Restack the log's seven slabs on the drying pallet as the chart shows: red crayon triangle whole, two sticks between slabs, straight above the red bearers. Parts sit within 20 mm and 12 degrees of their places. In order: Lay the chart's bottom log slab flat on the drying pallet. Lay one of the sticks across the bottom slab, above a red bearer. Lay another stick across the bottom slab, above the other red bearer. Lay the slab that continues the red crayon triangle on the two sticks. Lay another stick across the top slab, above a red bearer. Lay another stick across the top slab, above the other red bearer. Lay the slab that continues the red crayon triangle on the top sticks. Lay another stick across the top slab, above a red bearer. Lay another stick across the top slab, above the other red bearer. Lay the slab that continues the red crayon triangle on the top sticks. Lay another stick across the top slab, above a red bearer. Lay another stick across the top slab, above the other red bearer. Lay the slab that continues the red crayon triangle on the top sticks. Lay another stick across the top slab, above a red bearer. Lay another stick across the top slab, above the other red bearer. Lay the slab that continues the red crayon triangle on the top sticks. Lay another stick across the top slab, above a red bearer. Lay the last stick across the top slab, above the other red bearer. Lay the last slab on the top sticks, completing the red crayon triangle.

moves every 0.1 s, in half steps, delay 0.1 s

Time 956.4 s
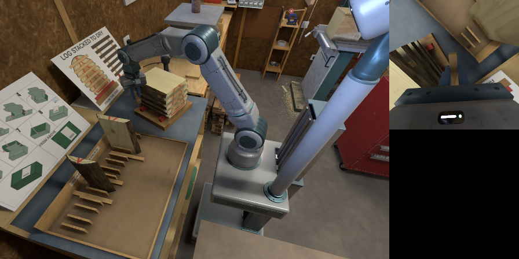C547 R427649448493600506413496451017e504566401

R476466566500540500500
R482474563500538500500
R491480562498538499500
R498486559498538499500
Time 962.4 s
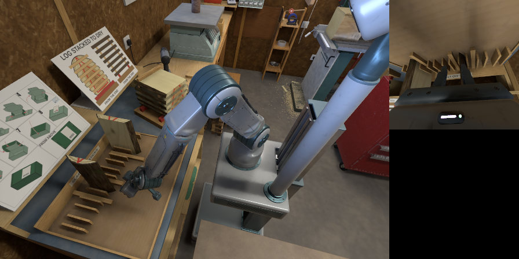C547 R429687338439575526462502407034e511569335

R446554455501476513500
R456538469500482510500
R467524481500488507500
R481512492499494504500
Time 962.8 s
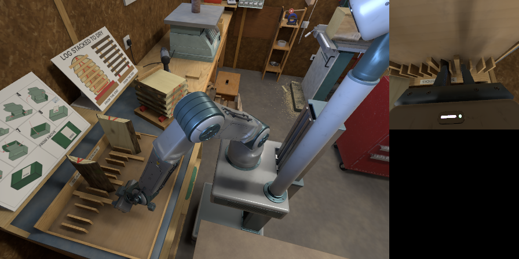C547 R420696330432571518475500403034e503578330

hold
R500498500
hold
R497500500
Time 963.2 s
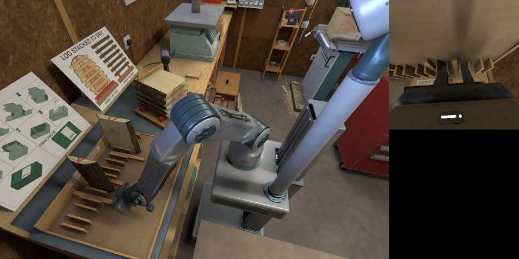C547 R419697330431570517476500403034e502579330

R485512504
R473526508
R473528508e465524515
R479520505e469518520
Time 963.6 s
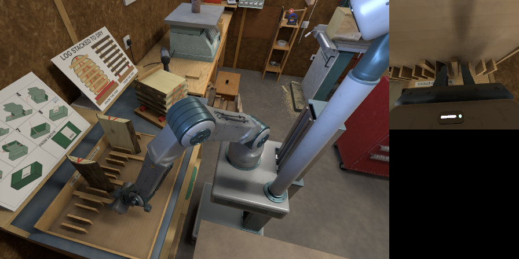C547 R415701331431570517476500403034e497583331

R484516506499500502500
R484516506
R484514501
R488512504
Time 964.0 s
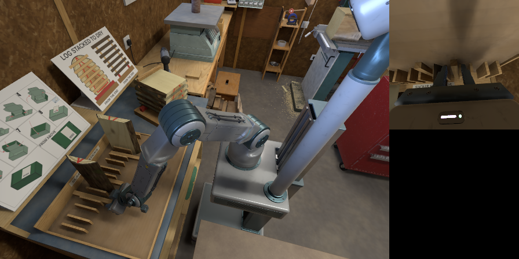C547 R411705331430570517476500403034e493586333

R490508503
R493506503
hold
hold
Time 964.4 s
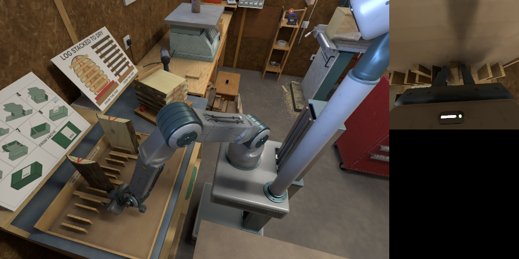C547 R410706332430570517476500403034e492588333

R500498500500500500466
R500500500
hold
hold
hold
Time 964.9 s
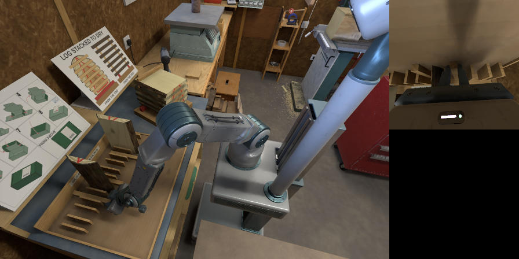C547 R410706332430570517476500403017e492588333

hold
R500472500
R500444500
R501420498499500502500e543450501
R503412492497502505500
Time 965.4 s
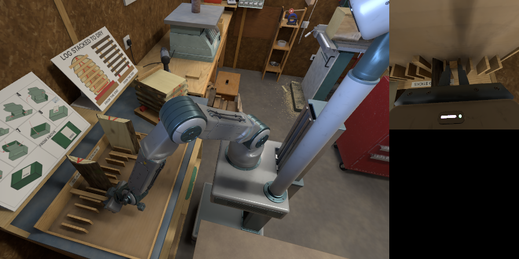C547 R410696332430570517476499403017e497581334

R503402478494504513500
R503396468488504521500
R503392468484506526500e551448518
R501386478484510526500e552452520
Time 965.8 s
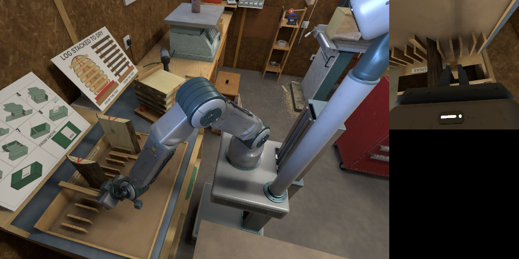C547 R411674326422561514474488404017e508569337

R500384490483514525500e553454522
R502386504484516523500e552458527
R505392528486522520500e548460529
R510404549489530516500
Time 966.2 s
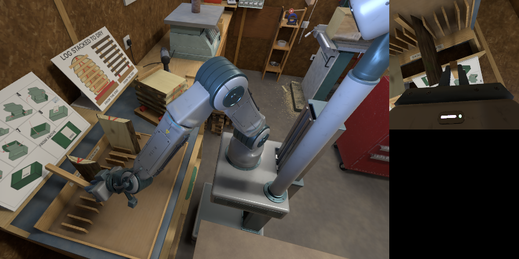C547 R411650327415549518465472410017e519560343

R514426571491534509500
R518448586492536501500
R520464597492538497500
R524476602493538495500
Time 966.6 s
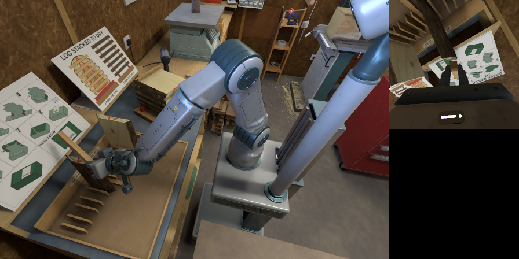C547 R415637344420549536444465425017e526554350

R524484605497538493500
R526488609497538490500
R529490608497538490500
R532494608497538490500
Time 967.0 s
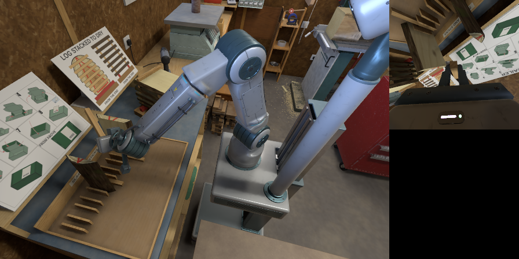C547 R421635367436554554424467444017e527552356

R532496608497538490500
R532496611497538490500
R537498611498538489500
R540500611498538489500
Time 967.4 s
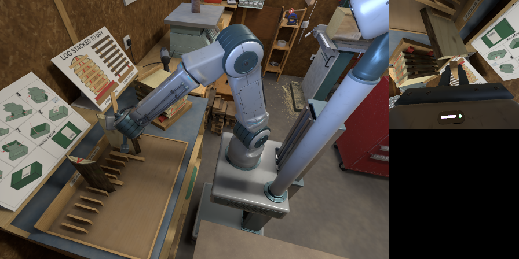C547 R428634391458560568409472468017e527551361

R541500609497538490500
R541500609497536490500
R542502608497536490500
R543504606498538489500
